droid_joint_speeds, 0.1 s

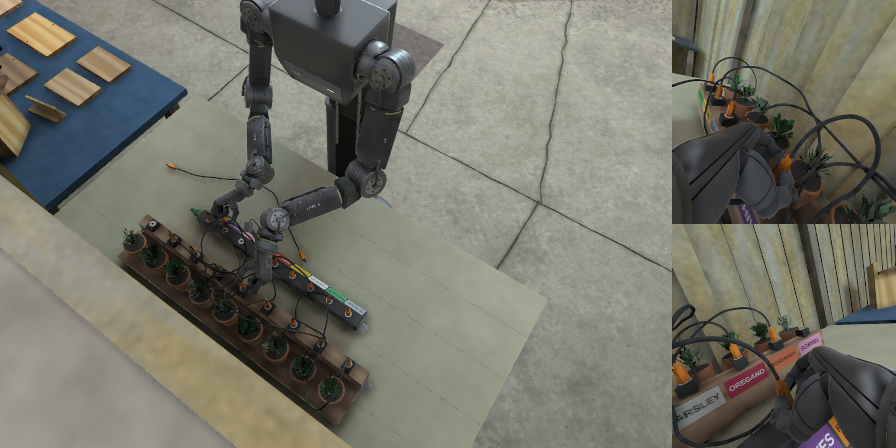R joints 4 10 -41 94 -56 -52 139, 529 -50 73, 75 44 -49, 57 -81 14, 2, tips 14 28 91, 15 49 91, 5 38 53, -8 36 46, -19 35 42. L joints 21 8 -26 83 -37 -52 134, 661 148 133, 83 -35 -44, -38 -93 4, 2, tips 14 -29 90, 15 -49 92, 6 -38 53, -8 -36 47, -19 -35 43. Torso joints 824. Base. Camera 913 634 1314, -41 -29 -87, -58 82 0

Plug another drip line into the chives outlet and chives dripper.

[0.00, 0.00, 0.00, 0.00, 0.00, 0.00, 0.00, 1.00, 0.000, 0.000, 0.000, 0.000, 0.000, 0.000, 0.000, 0.000, 0.000, 0.000, 0.000, 0.000, 0.000, 0.000, 0.000, -0.02, -0.04, 0.00, -0.03, -0.13, 0.05, 0.13, 1.00, 0.000, 0.000, 0.000, 0.000, 0.000, 0.000, 0.000, 0.000, 0.000, 0.000, 0.000, 0.000, 0.000, 0.000, 0.000, 0.000, 0.000, 0.000, 0.00]
